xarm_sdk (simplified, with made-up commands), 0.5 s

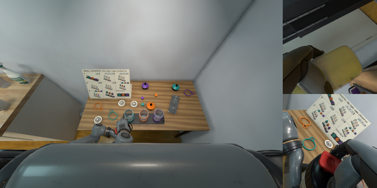R 252 125 996, 0 -1 -100, 96 29 0, 95, tips 16 -18 120, 28 93 126, 6 94 126, -17 93 121. L 256 103 877, 47 -84 -27, 88 47 6, 96, tips 17 17 120, 29 -105 124, 6 -109 124, -18 -109 120. Base. Head 0 58. Camera 119 1 1656, 53 0 -85, 0 -100 0
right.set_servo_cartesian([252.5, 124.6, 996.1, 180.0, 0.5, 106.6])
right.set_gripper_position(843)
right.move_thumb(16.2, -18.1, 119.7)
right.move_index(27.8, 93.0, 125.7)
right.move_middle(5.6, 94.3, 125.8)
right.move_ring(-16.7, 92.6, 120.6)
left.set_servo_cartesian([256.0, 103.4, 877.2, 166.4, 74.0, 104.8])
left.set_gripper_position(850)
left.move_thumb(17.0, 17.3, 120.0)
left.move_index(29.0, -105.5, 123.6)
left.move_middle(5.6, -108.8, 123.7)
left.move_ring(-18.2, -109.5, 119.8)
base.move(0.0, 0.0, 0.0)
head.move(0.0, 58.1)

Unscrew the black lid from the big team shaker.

right.set_servo_cartesian([252.0, 124.6, 998.2, 180.1, 0.4, 106.6])
right.set_gripper_position(713)
right.move_thumb(17.1, 6.9, 125.7)
right.move_index(27.8, 70.0, 126.7)
right.move_middle(3.6, 82.3, 125.8)
right.move_ring(-17.2, 92.8, 120.6)
left.set_servo_cartesian([255.9, 103.2, 877.2, 166.4, 74.0, 104.8])
left.move_thumb(17.0, 9.5, 122.4)
left.move_index(29.0, -107.4, 122.7)
left.move_middle(5.6, -97.9, 124.6)
left.move_ring(-17.3, -99.6, 120.9)
base.move(0.1, 0.0, 0.0)
